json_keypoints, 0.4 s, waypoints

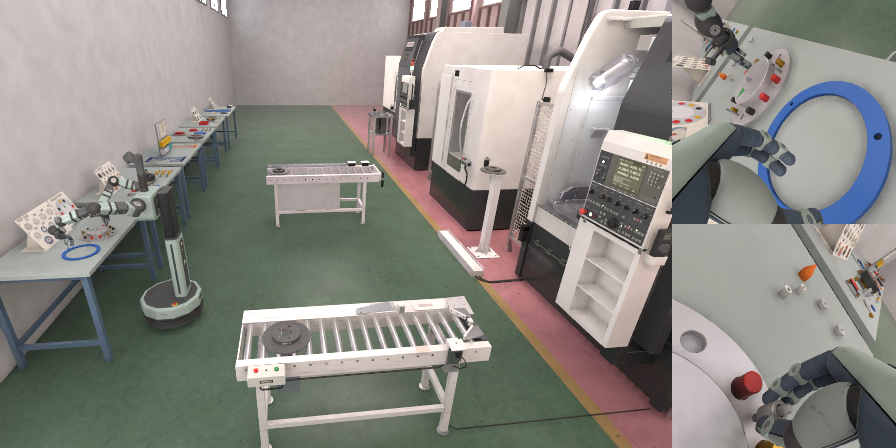R 485 -154 892, 0 0 -100, 21 -98 0, 9, tips 12 27 104, 21 47 105, 5 50 105, -9 36 47. L 503 406 967, -1 -1 -100, 0 100 -1, 41, tips 13 -12 104, 20 -66 105, 5 -67 105, -8 -34 56. Base. Camera -1120 3157 2307, -12 -91 -41, -99 12 1
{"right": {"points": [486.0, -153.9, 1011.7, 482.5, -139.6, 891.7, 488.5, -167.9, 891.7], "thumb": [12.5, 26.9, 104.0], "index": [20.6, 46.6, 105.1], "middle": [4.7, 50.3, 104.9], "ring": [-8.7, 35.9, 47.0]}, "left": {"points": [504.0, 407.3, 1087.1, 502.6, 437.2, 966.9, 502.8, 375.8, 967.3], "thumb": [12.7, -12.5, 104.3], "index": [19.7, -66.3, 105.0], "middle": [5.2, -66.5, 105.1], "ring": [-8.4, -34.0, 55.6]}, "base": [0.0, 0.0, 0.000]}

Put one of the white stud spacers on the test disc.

{"right": {"points": [485.9, -154.4, 999.8, 483.5, -144.3, 879.8, 487.6, -163.9, 879.7], "thumb": [14.2, 37.2, 100.9], "index": [18.8, 40.2, 102.6], "middle": [4.7, 45.1, 102.7], "ring": [-8.7, 35.7, 47.2]}, "left": {"points": [504.1, 407.0, 1087.4, 502.7, 437.2, 967.2, 502.9, 375.5, 967.5], "thumb": [12.8, -12.0, 104.1], "index": [19.7, -66.4, 105.0], "ring": [-8.4, -34.3, 55.3]}, "base": [-0.1, -0.1, 0.000]}
